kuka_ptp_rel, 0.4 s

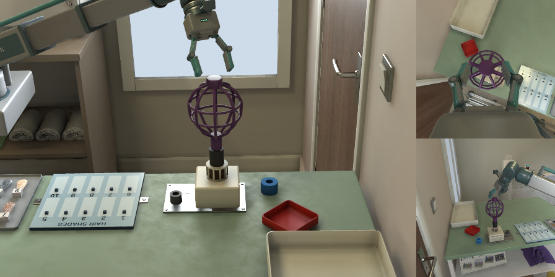R joints 30 112 216 214 -24 -79 -145, 824 -545 353, 25 -60 -76, -92 -38 0, 66. Torso joints 520. Camera 861 -1924 899, -4 88 -47, 100 2 -3

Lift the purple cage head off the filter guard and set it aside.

PTP_REL {A1 0.12, A2 -0.77, A3 -1.6, A4 -1.6, A5 0.00, A6 0.75, A7 0.21}
GRIP(56.0)
